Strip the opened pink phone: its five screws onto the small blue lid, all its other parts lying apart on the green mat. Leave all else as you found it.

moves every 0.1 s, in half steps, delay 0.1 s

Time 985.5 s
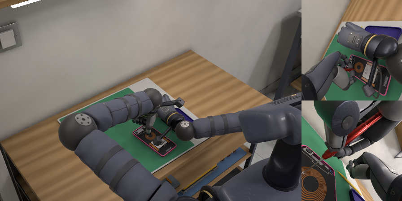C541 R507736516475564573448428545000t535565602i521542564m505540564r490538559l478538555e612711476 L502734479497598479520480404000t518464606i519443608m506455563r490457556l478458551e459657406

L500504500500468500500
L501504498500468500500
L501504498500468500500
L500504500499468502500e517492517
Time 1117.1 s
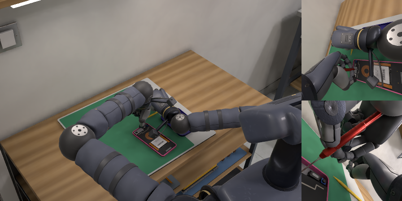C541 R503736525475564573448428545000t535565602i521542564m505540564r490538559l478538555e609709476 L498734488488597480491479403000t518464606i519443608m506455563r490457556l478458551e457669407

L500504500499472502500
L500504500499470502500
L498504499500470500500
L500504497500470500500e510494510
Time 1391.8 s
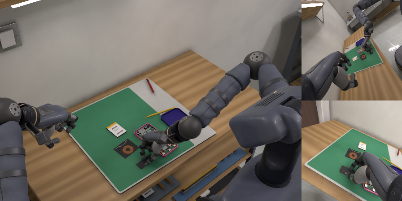C541 R502740453475594477430499571003t515534624i516560625m507544568r490541561l479540556e592668493 L444678420506599513437514423014t517474607i517432608m506457574r490460566l479461559e443672332

Ri500502500m500500502r500499503
Rm500500502
Rl500499501
Rr500501501
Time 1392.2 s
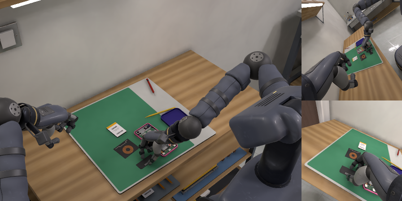C541 R502740453475594477430499571010t515529624i515564625m507544573r490539565l478540559e592668493 L444678420506599513437514423014t517474607i517432608m506457574r490460566l479461559e443672332

R500498500m500499501
R500496500r500501501
R500492500
R502488501
R502484501
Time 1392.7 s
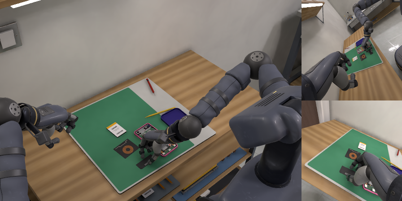C541 R502739453475594477430499572009t515529624i515564625m507543574r490540566l478539559e592667493 L444678420506599513437514423014t517474607i517432608m506457574r490460566l479461559e443672332

R500484500
hold
hold
hold
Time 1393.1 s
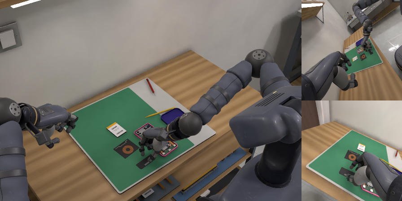C541 R502736453475594477430499572009t515529624i515564625m507543574r490540566l478539559e593666493 L444678420506599513437514423014t517474607i517432608m506457574r490460566l479461559e443672332

Lt504498501i500497501m500500501
Lt525486502i498481508m500500514r500501505l500500501
Lt543468495i502451506m498471546r498491535l500501513
Lt544451482i504435491m497418544r493449554l492479540
Lt524443470i507450485m499398515r493405532l482436538
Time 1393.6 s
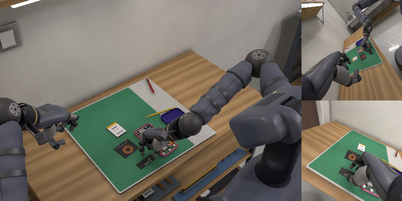C541 R502736453475594477430499571009t515529624i515564625m507543574r490540566l478539559e593666493 L444678420506599513437514423014t541462609i516411617m505455593r490461576l479462563e443672332

Lt495449470i508476486m501422486r494411501l479423515
Lt488469479i506491492r499444478l487441490
Lt490488492i503499500m500493494r500480485l497477487
Lt498506505i495521517m499522513r500502501l501495496
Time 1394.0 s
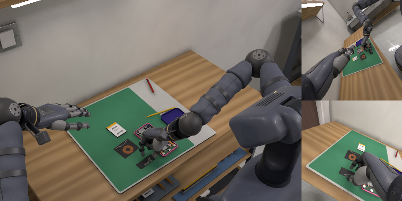C541 R502736453475594477430499571009t515529624i515564625m507543574r490540566l478539559e593666493 L444678420506599513437514423027t561399575i525361601m504353608r482364606l459388595e443672332

Lt495522513i491554528m499570515r502548520l502517509
Lt485536514i492580522m501597482r506591500l511558508
Lt472544503i497566508m503577455r507589462l516575479
Lt470538494i501543497m502535454r505552451l514556460
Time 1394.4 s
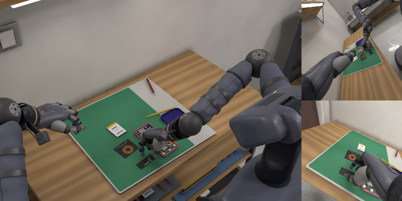C541 R502736453475594477430499571009t515529624i515564625m507543574r490540566l478539559e593666493 L444678420506599513437514423000t552416587i517409628m504421621r485408620l464406602e443672332

Lt481524494i501517496l509521462
Lt491510497i500504499m500501492r501502490
Lt496502498i500502499r500500494l501500495
R501498498 Lt498502499m500500499r500499495l500500498
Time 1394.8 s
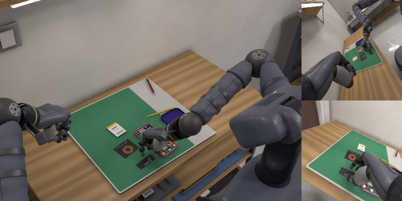C541 R502736453475594477430499571009t515529624i515564625m507543574r490540566l478539559e593666493 L444678420506599513437514423000t525455583i517450625m506456575r490460571l478461562e443672332

R500496500 Li500502499
R500490500 Lt497501498i500502500r500500499
R502482501 Li500503499
R502480510 Li500501500
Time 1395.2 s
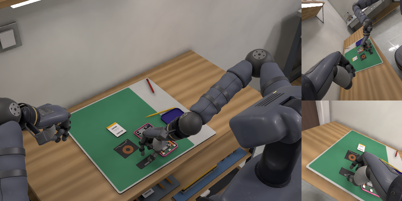C541 R502735453475594477430499571009t515529624i515564625m507543574r490540566l478539559e593665493 L444678420506599513437514423000t523456581i517452624m506456574r490459566l478461560e443672332

R501482524503502497500e511478499 Li500499500
R502486538505500497500e513478497
R503488547505500497500e523482501
R502492538505500497500
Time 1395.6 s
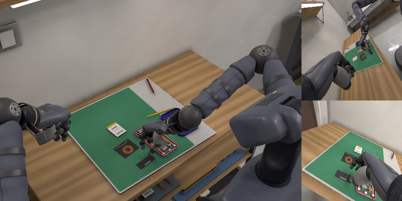C541 R503731458476595479430498572009t515529624i515564625m507543574r490540566l478539559e596661493 L444678420506599513437514423000t521456580i518454624m506456574r490460566l478461560e443672332

R502496520
Li500498501
hold
hold
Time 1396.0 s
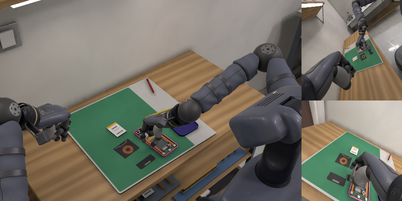C541 R503730463478596481430498572009t515529624i515564625m507543574r490540566l478539559e598660493 L444678420506599513437514423000t521456580i518454624m506456574r490460566l478461560e443672332

Rt500499501i499502501
Rt500490502i499513502
Rt500476502i499527502
Rt500467500i499531500
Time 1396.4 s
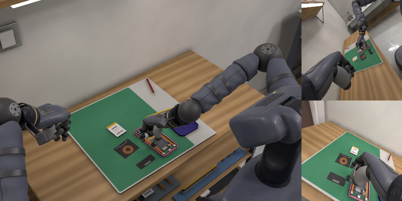C541 R503730463478596481430498572019t515524626i515571627m507543574r490540566l478539559e598660493 L444678420506599513437514423000t521456580i518452625m506456574r490460566l478461560e443672332

Rt500468497i501529496
hold
hold
R500498500
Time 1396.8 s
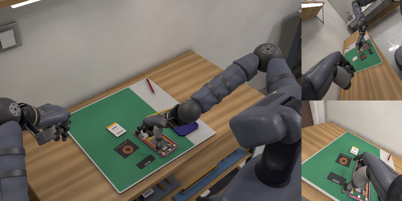C541 R503730463478596481430498572070t515489624i515605624m507543574r490540566l478539559e598660493 L444678420506599513437514423000t521456580i518452625m506456574r490460566l478461560e443672332

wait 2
R500500500
hold
R500500516t500506501i500487502 L509508508501500498500
R502502554501500498500t500512501i499481497 L533528530505500494500
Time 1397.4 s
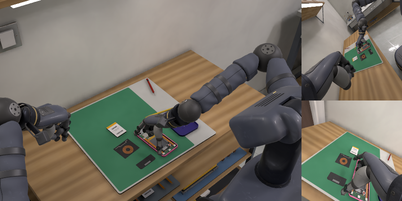C541 R503730463478596481430498572072t515488623i515605624m507543574r490540566l478539559e598660493 L444678420506599514437514423000t521456580i518452625m506456574r490460566l478461560e443672332

R507504586503500497500t500515501i500483496 L553546549509500492500
R508504597505500497500t500513497i500487486e533496504 L559554557510500490500
R506512583505500497500t500511491i501489486e522498502 L558554556512500489500
R502528554t501512483i501490489e507512504 L558554553512500489500
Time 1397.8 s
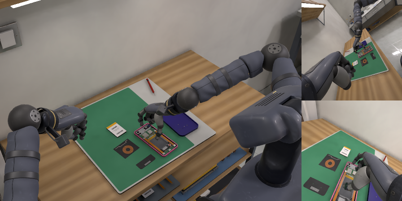C541 R504731481480597484430497571042t515505623i515582615m507543574r490540566l478539559e604660494 L456688431512597520438523425000t521456580i518452625m506456574r490460566l478461560e443676333

R501540527t501509485i502490495 L559554551510500490500
R501538511t501511491i501491499 L559552554510500490500e497520519
R502528504t501511497i502489500 L559552554512500489500
R500512500t501512499i500495500 L558552553512500489500
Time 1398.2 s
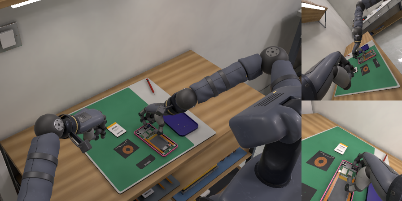C541 R504739487480597484430498571023t517518607i517569608m507543574r490540566l478539559e605664495 L469700443520594527441533427000t521456580i518452625m506456574r490460566l478461560e442681337

Rt501509499i501495500 L558554553510500490500
L558554553510500490500
R501500498t500502500i500499500 L559554554513500490500e504536542
Rt500501498i501493497m500500499r500500499l501500499 L559554554513500490500e506534544
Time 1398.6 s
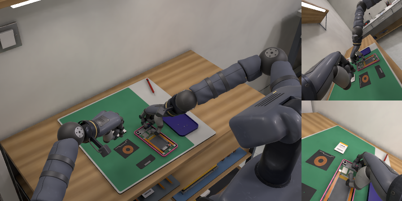C541 R504740487480597484430497571009t518529606i518563608m507543574r490540566l478539559e605665495 L482712455527590534443544430000t521456580i518452625m506456574r490460566l478461560e442688345

Rt500501500i500499500m499500500r499500500l501500500 L558554553510500490500
Rt501504498i501495498r500500499 L556556552508500494500
Rt500501501i499503501m500500501r500500501 L553558552505500497500
L551556548
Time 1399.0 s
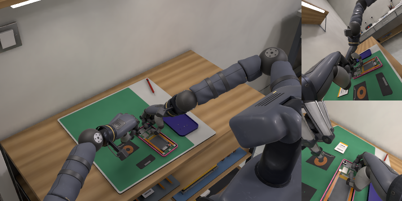C541 R504740486480597484430497572005t518532605i519559606m506543574r490540565l479539559e605665495 L495724467532586540446552434000t521456580i518452625m506456574r490460566l478461560e444697355

L544548541e514518548
Ri500501501 L533538532
R500500500 L521524522
L511512509
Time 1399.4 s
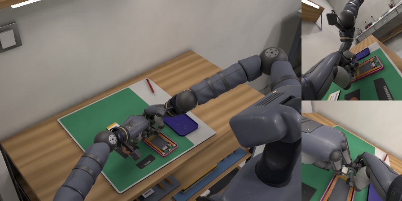C541 R504740487480597484430497572007t518531606i518562608m507543574r490540566l479539559e605665495 L503733475533585540446552434000t521456580i518452625m506456574r490460566l478461560e447702366

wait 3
L500500500
hold
hold
L505512504
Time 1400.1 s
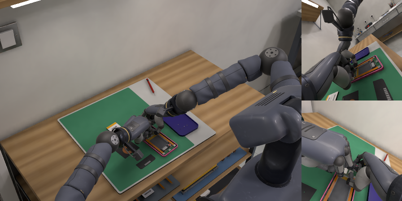C541 R504740487480597484430497572007t518531606i518562608m506543574r490540566l479539559e605665495 L504734476532585541446552434000t521456580i518452625m506456574r490460566l478461560e448703367

L508522506
L508524506
L506516505
L503508503
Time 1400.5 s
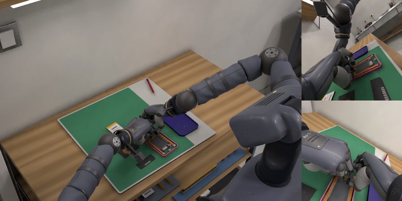C541 R504740487480597484430497572007t518531606i518562608m506543574r490540566l479539559e605665495 L505738477533585541446552434000t521456580i518452625m506456574r490460566l478461560e449705368

hold
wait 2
L500502500
L502508501
L502512501
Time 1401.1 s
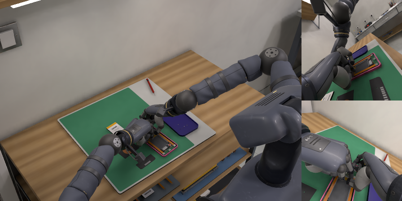C541 R504740487480597484430497572007t518531606i518562608m506543574r490540566l479539559e605665495 L506739477532585541446552434000t521456580i518452625m506456574r490460566l478461560e449706369

L500514503
L500512503i499500500
hold
L500512503
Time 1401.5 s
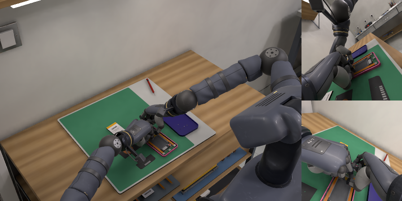C541 R505740486480597485430497572007t518531606i518562608m507543574r490540566l479539559e605665495 L506740478533585541446553434000t521456580i517452625m506456574r490460566l478461560e450707369

L500512503
hold
R499504502 L500514503
R500510503 L500516503
R500514503
R500514503
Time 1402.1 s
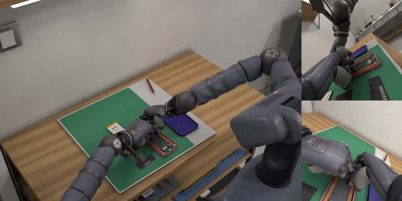C541 R505740486480597484430497571007t518531606i518562608m506543574r490540566l479539559e605665495 L506740478533585542446553434000t521456580i517452625m506456574r490460566l478461560e450707369

R500512503
R499508502
R499506502
Li500499500
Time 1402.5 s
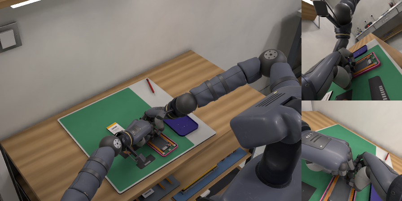C541 R505743486480597484430497572007t518531606i518562608m507543574r490540566l479539559e604667495 L506740478533585542446553434000t521456580i517452624m506456574r490460566l478461560e450707369

hold
R500502503
L500516503i499498501
Li499499500
Li499497501
hold
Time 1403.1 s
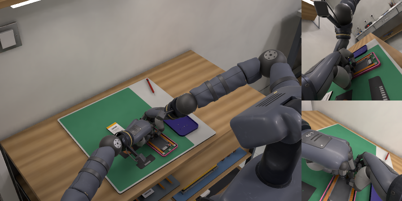C541 R505743486480597485430497572007t518531606i518562608m506543574r490540566l479539559e604667495 L506740478533585542446553434000t521456580i517453624m506456574r490460566l478461560e450707369

hold
hold
hold
R498502506
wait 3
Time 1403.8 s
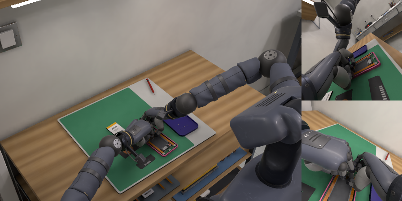C541 R505743487480597485430497572007t518531606i518562608m506543574r490540566l479539559e604667495 L506740478533585542446553434000t521456580i517452625m506456574r490460566l478461560e450707369

R499504502
hold
hold
hold
R500502503
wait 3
Rt500505500i501495500
hold
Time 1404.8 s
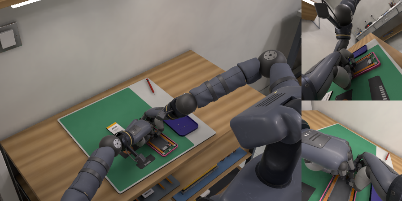C541 R505743487480597485430497571007t518531606i518562608m507543574r490540566l479539559e604667495 L506740478533585542446553434000t521456580i517452625m506456574r490460566l478461560e450707369

Ri500495500
Rt500500499i500498498
Rt501504497i501494496m500500498r500500498l500500499
Rt501508495i502490494m500500497r500500497l500500497
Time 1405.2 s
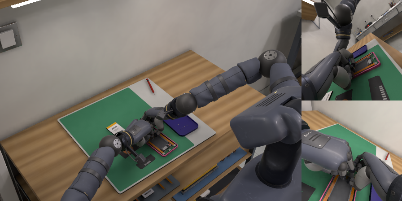C541 R505743487480597485430497572003t517534607i518560609m507543574r490540566l479539559e604667495 L506740478533585542446553434000t521456580i517452625m506456574r490460566l478461560e450707369

Rt501510495i502489494m500500497 Li500499500
Ri502488494m500500497r500500497
Rm500500497r500500497l501501498
Rm500500497l501501498 Li499497501
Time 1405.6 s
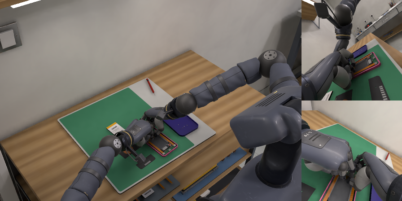C541 R505743487480597484430497572003t518534606i519560608m507543570r490540563l479539556e604667495 L506740478533585542446553434000t521456580i517453624m506456574r490460566l478461560e450708369

Rm500500497r500500497l501501498 L500518503
Rm500500497l500500498
Rm500500497r500500497l500500498 L500518503
R499502502500500500500 L500518503497500500500
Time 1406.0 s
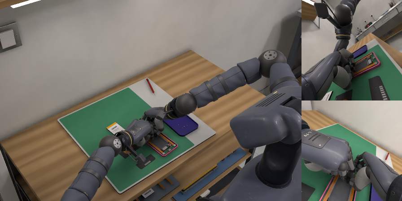C541 R505743487480597485430497572003t518534606i519560609m507543566r490540559l479540554e604667495 L506740478533585542446553434000t521456580i517452625m506456574r490460566l478461560e450708369

Rm500501497r500501498l500501498
hold
hold
Rm500501499r499501499l500501499
R499500502
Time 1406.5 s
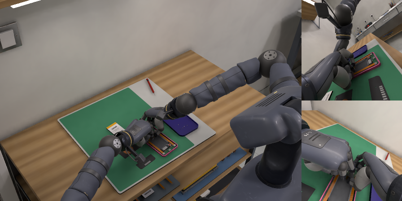C541 R505743487480597485430497572004t518534606i519560609m507544563r491541557l479541552e604667495 L506740478533585541446553434000t521456580i517452625m506456574r490460566l478461560e450708369

R499498502 Li500499500
Rr500502499
R499496502
Li499497501
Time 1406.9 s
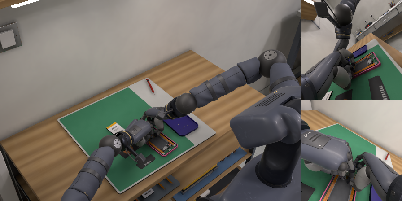C541 R505743487480597485430497572004t518533607i519560609m507545563r490542556l478542551e604667495 L506740478533585541447553434000t521456580i517453624m506456574r490460566l478461560e450708369

R500496500 Li499498500
R500494500 Li499496501
Li499497500
Li499496501
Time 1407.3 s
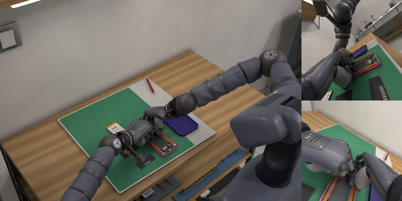C541 R505742487480597485430497572004t518533607i519560608m507545563r490543556l478542551e605667495 L506740478533585541446553434000t521456580i517453624m506456574r490460566l478461560e450708369

hold
Li499495501
hold
L500518503i499494501
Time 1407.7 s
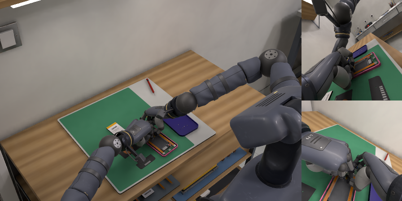C541 R505742487480597485430497572004t518533607i519560608m507545563r490543556l478542551e605667495 L506741478533585541446553434000t521456580i517452624m506456574r490460566l478461560e450708369

hold
R499506502 Li499493501
R499508502
R499508502 Li498493502
R499506502 Li498492502
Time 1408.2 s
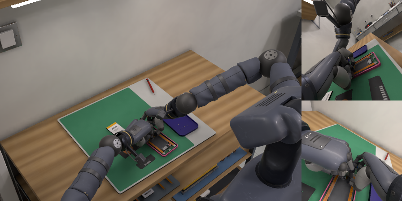C541 R505743487480597485430497572004t518533607i519560609m507545563r490543556l478542551e604667495 L506741478533585541446553434000t521456580i517452625m506456574r490460566l478461560e450708369

R499506502
R499506502 Li499495501
hold
hold
